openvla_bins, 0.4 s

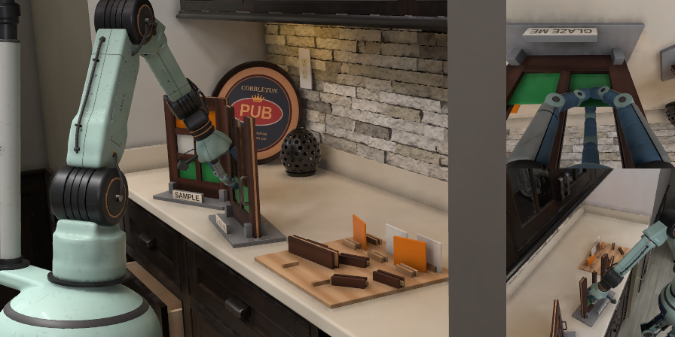R -45 36 2149, 50 80 32, 18 -46 87, 4, tips 0 -8 146, 7 2 146, -11 6 149. Base. Camera 615, -5 -97 -22

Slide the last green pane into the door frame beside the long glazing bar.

128 133 128 128 128 128 0 128 126 129 131 129 128 126 129 129 128 128 128
